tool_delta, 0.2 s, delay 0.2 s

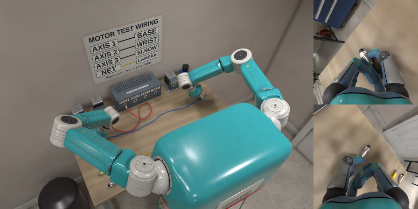R 268 998 927, 53 79 30, 51 -2 -86, 21, tips 0 -11 121, -17 0 77, 0 24 123, 11 0 99. L -314 1035 597, -53 79 -31, -49 2 87, 10, tips 0 15 121, -17 0 77, 0 -9 120, 11 0 98. Base. Camera 1048, 1 76 65, 100 -2 0

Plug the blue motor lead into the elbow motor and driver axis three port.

R507493531502500497501t500499500i500500502m500500500r504500493 L500500500500500500490t500492496i500500502m500512493r504500495 B500500500
